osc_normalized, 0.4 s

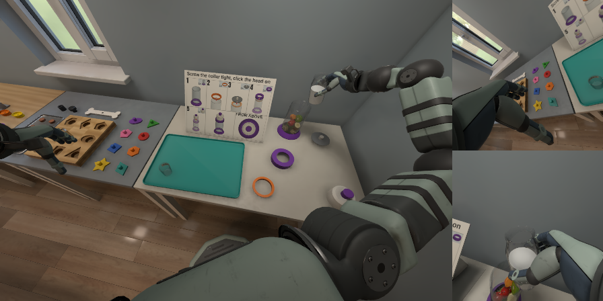R 517 -563 266, 46 42 -79, 77 -63 11, 49, tips 13 8 105, 17 69 105, 3 70 105, -10 68 102. L 462 278 300, 0 -1 -100, -100 0 0, 81, tips 13 10 103, 18 -89 104, 3 -89 105, -11 -90 102. Base. Head -20 54. Camera 122 -27 613, 55 -20 -81, -34 -94 0

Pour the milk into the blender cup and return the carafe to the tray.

[-0.028, -0.366, -0.077, -0.071, 0.018, -0.004, 0.14, 0.000, 0.000, 0.000, 0.000, 0.000, 0.000, 0.000, 0.000, 0.000, 0.000, 0.000, 0.000, 0.000, -0.002, 0.001, 0.000, 0.000, 0.000, -1.00, 0.000, 0.000, 0.000, 0.000, 0.000, 0.000, 0.000, 0.000, 0.000, 0.000, 0.000, 0.000, 0.000, 0.000, 0.000, 0.000, 0.000]
